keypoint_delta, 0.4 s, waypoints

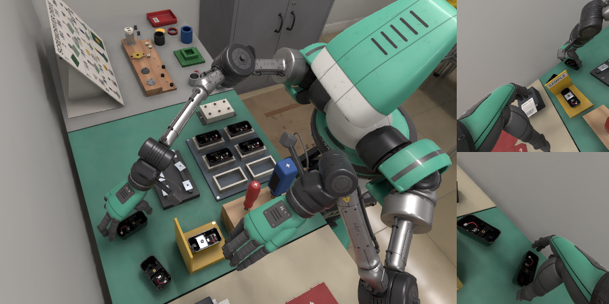R -164 754 316, 0 100 0, -77 0 -64, 93, tips 15 -7 124, 23 101 125, 6 100 125, -10 40 66, -21 39 59. L 117 581 225, 0 100 -1, 89 0 45, 96, tips 15 12 123, 21 -106 124, 4 -106 125, -13 -107 122, -28 -104 102. Base. Camera 1584, 9 80 59, 99 -11 0

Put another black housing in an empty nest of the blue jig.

R499511500503499503496499496t500499500m500499500r500500500l500501499 L500500500 B500500500
